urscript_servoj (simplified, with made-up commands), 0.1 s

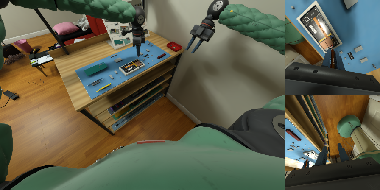R joints 75 79 -69 111 -61 93 -81, 614 -455 158, -21 45 -87, -91 -41 0, 34. L joints 110 11 -113 93 109 -70 143, 749 -145 102, 0 0 -100, 93 -38 0, 12. Torso joints 578. Base. Camera 131 -23 504, 54 -13 -83, -24 -97 0
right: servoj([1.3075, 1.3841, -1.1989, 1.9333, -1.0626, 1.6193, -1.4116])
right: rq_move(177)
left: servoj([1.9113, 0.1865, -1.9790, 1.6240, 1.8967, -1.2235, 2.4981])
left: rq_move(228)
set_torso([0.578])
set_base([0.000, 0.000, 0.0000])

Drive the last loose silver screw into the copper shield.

right: servoj([1.3078, 1.3839, -1.1989, 1.9325, -1.0624, 1.6202, -1.4118])
left: servoj([1.9230, 0.1940, -1.9990, 1.6384, 1.9053, -1.2070, 2.6166])
left: rq_move(254)
set_base([0.000, 0.000, -0.0003])
